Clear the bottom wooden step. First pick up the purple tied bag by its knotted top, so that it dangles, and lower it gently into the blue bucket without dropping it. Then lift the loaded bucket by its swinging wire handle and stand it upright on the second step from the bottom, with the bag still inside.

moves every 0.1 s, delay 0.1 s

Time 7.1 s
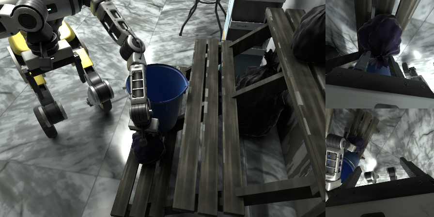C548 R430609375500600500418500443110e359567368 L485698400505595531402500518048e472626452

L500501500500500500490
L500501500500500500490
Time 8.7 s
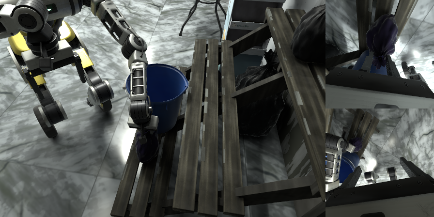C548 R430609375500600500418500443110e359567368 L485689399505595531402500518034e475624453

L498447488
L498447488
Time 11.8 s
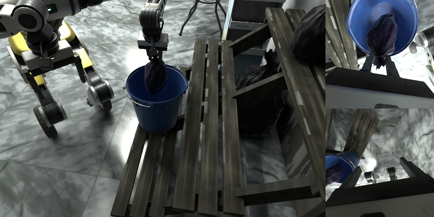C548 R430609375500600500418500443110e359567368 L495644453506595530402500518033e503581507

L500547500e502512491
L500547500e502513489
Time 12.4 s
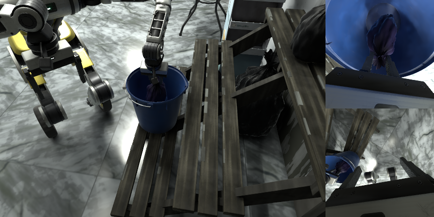C548 R430610375500600500418500443110e359567368 L495676453505595530402500518033e504591499

L500540500e499515484
L500531500
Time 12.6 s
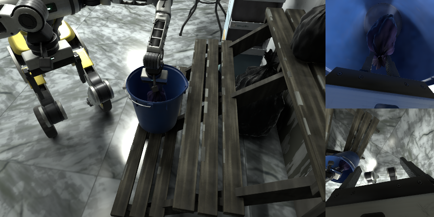C548 R430609375500600500418500443110e359567368 L495686454505595530402500518033e504595495

L500521499
L500514500
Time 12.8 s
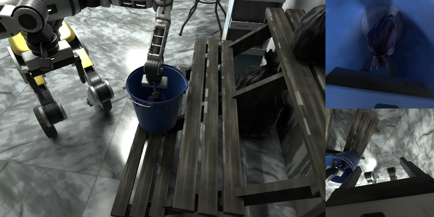C548 R430610375500600500418500443110e360567369 L495693454505595530402500518033e503598493

L500511500
hold
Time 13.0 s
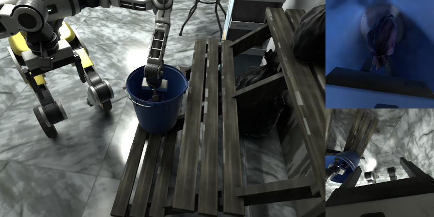C548 R430609375500600500418500443110e360567369 L495696454505595530402500518033e503599492

L500500500
L500499500
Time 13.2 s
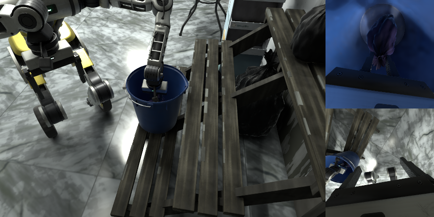C548 R430609375500600500418500443110e360567369 L495697453505595530402500518033e503599492

hold
L500501500501500500537
hold
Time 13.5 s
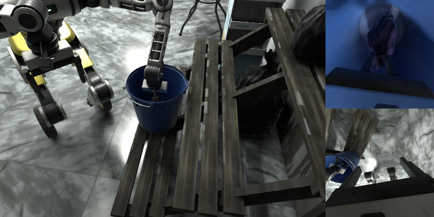C548 R430609375500600500418500443110e360567369 L495697453505595530402500518033e503599492

L500500501500500500500
hold
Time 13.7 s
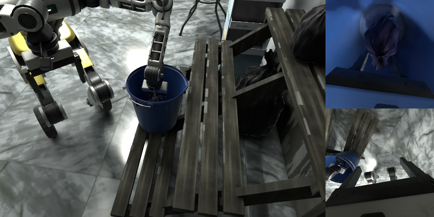C548 R430609375500600500418500443110e360567369 L495697453505595531402500518070e503599492

L500498500
L499489500500500498500
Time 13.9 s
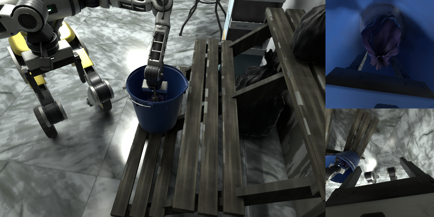C548 R430609375500600500418500443110e360567369 L495697453505595530402500518070e503599492

L499476500501500497500
L499462500501499495500
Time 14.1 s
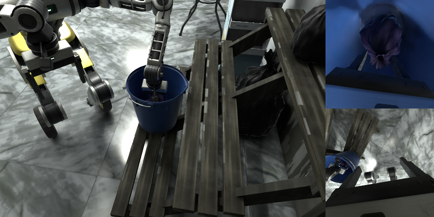C548 R430609375500600500418500443110e360567369 L495694454507595530402502518070e503597493

L498453501501499494500
L498448501501500493500e502475511
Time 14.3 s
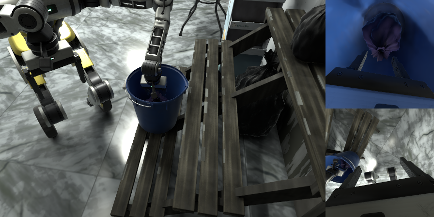C548 R430609375500600500418500443110e360567369 L495685454511594531402506517070e504593496

L496448501502499492509
L488450503502499489500
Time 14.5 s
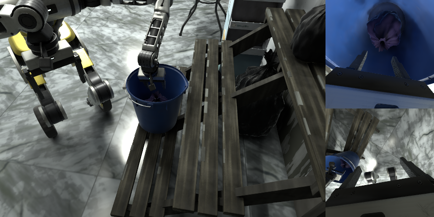C548 R430609375500600500418500443110e360567368 L494673454516594531402511517070e504587498

L478456505503499487523
L467469506503498485500
